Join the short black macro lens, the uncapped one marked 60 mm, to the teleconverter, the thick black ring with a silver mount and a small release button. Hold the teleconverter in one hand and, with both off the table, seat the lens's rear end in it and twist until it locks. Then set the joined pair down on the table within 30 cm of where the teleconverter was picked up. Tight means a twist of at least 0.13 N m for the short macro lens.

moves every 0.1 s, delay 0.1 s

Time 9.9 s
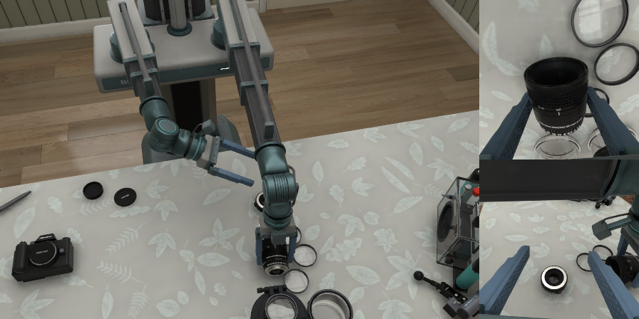C551 R508717420590542493492500400080e442691448 L521752371502597476600500509069e516691412

R500485501e500487499 L500483501e500487500
Re500495498 Le500495500
hold
hold
hold
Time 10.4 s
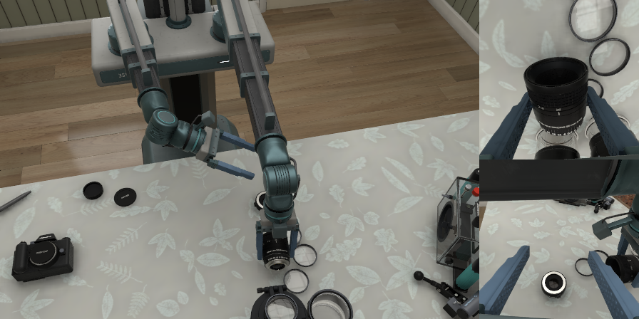C551 R508712420590542493492500400080e442685448 L521746371502597476600500509069e516685412

L498498503500497503500
R500498502 L497498505501494506500
R499498503 L497498507502491510500
R499498503 L496497509503489513500
R498498503500501499500 L496496510504488514500
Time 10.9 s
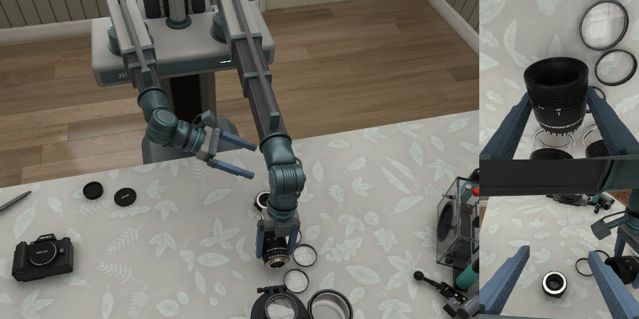C551 R508712421590542493492500400080e442685449 L520746373493597478597511520069e519685412

R498498502 L497495511504487514500
R498498501499501500500 L497494511503487514500
R498499500499501500500 L498492511503488514500
R497499500 L498491511504488514500
R496499500500501500500 L498490512504487513500
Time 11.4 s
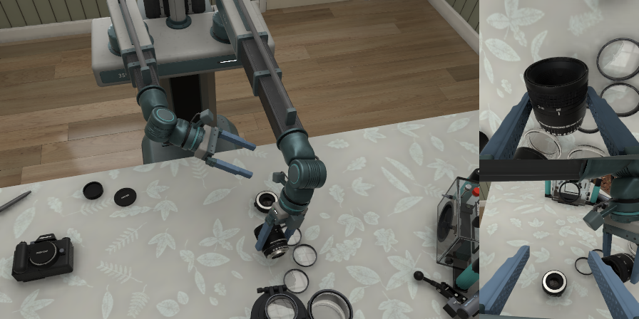C551 R507711421590542491490500400080e442685450 L518744379472594480583534543069e529685416

R496499499 L499489512503487513500
R497499499500501500500 L499488512503488514500
R497500499499501500500 L500487512504488514500
R497500499499501500500 L500486513504488514500
R497500498500501500500 L500484513503488514500
